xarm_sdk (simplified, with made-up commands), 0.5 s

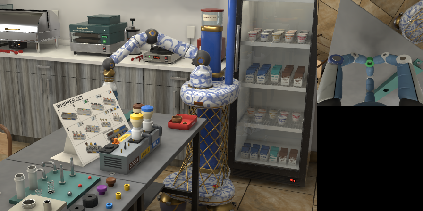R 386 -473 42, 1 -1 -100, 0 100 -1, 17, tips 0 -17 132, 14 8 131, -14 8 132. Base. Camera 2714 782 818, -89 -36 -28, -37 93 0
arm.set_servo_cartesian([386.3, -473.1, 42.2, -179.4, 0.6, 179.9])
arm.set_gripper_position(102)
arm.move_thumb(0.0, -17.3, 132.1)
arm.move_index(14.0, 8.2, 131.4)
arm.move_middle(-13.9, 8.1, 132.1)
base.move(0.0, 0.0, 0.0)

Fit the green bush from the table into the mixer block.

arm.set_servo_cartesian([385.9, -472.6, 87.4, -179.6, 0.5, 180.0])
arm.set_gripper_position(13)
arm.move_thumb(0.0, -14.9, 131.0)
arm.move_index(11.1, 6.5, 129.6)
arm.move_middle(-10.6, 6.3, 129.8)
